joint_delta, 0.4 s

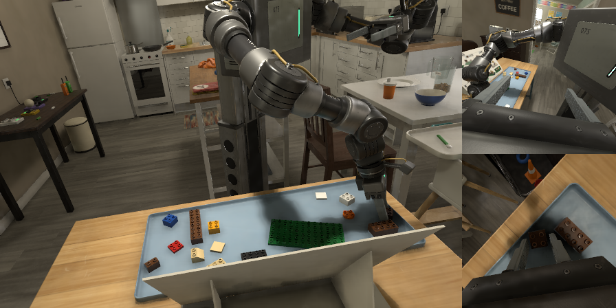R joints 70 31 -104 85 -47 -25 -60, 579 -217 26, 31 9 -95, 29 -96 0, 42. L joints 60 33 -39 115 -67 43 -120, 375 54 438, -51 -83 -22, -84 54 -6, 110. Torso joints 836. Camera 743 -934 568, -64 62 -46, 73 68 -10

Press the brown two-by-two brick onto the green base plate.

R499501500502501500500477
